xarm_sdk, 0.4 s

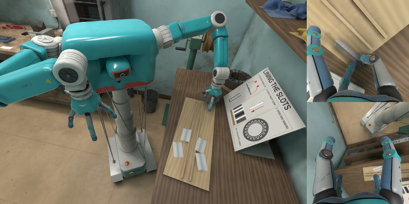R 401 -124 1185, 0 0 -100, 0 100 0, 126, tips 0 -73 123, 72 0 123, 0 72 123, -72 0 123. L 237 545 927, 9 -5 -99, -62 -78 -2, 8, tips 0 11 124, 94 0 110, 0 -11 124, -102 0 103. Base. Camera 767 -35 1605, -66 24 -71, 31 95 3
right.set_servo_cartesian([401.1, -123.9, 1184.6, -179.9, -0.1, -180.0])
right.set_gripper_position(850)
right.move_thumb(0.0, -72.6, 123.2)
right.move_index(72.4, 0.0, 123.3)
right.move_middle(0.0, 72.4, 123.3)
right.move_ring(-72.4, 0.0, 123.3)
left.set_servo_cartesian([236.9, 544.7, 927.1, -178.9, -5.6, -38.7])
left.set_gripper_position(56)
left.move_thumb(0.0, 10.5, 123.7)
left.move_index(93.6, 0.0, 109.8)
left.move_middle(0.0, -11.2, 123.8)
left.move_ring(-101.7, 0.0, 103.0)
base.move(0.0, 0.0, 0.0)

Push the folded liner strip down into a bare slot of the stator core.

right.set_servo_cartesian([401.3, -124.0, 1184.6, -179.9, -0.2, -180.0])
right.move_thumb(0.0, -72.5, 123.2)
right.move_index(72.3, 0.0, 123.3)
right.move_middle(0.0, 72.3, 123.3)
right.move_ring(-72.3, 0.0, 123.3)
left.set_gripper_position(13)
left.move_thumb(0.0, 9.0, 122.1)
left.move_index(94.9, 0.0, 108.1)
left.move_middle(0.0, -6.5, 121.4)
left.move_ring(-101.3, 0.0, 103.6)
